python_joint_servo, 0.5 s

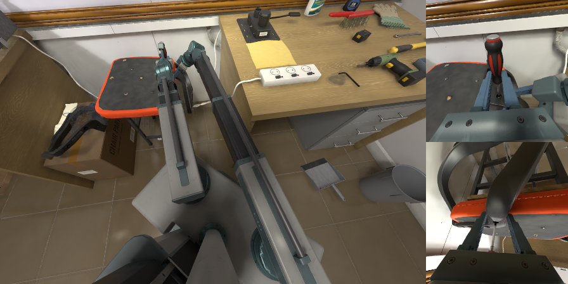R joints -55 233 238 36 -66 -64, 507 692 592, -21 64 -74, -94 -35 -4, 47. L joints 52 43 43 9 -20 171, 494 726 688, 61 71 -34, 76 -65 0, 20. Torso joints 281. Camera 12 39 1211, 36 27 -89, 59 -81 0
right.servo_j([-0.952, 0.233, 0.238, 0.626, -1.159, -1.126])
right.gripper.move(0.047)
left.servo_j([0.914, 0.043, 0.043, 0.152, -0.350, 2.978])
left.gripper.move(0.020)
torso.move(0.281)

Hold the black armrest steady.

right.servo_j([-0.952, 0.232, 0.238, 0.623, -1.149, -1.109])
right.gripper.move(0.038)
left.servo_j([0.919, 0.044, 0.044, 0.189, -0.366, 2.942])
left.gripper.move(0.000)
